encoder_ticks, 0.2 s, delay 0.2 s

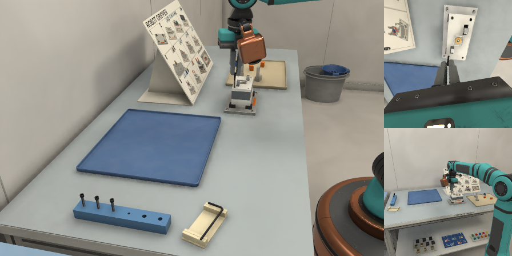R joints -23 -3 98 0 83 -98, 591 226 130, 4 2 -100, -86 -51 -4, 7. Camera 254 1189 495, 39 -78 -48, -90 -44 -2
1785,2014,3160,2048,2990,935,7

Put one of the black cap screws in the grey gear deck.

1786,2014,3174,2048,2976,935,0
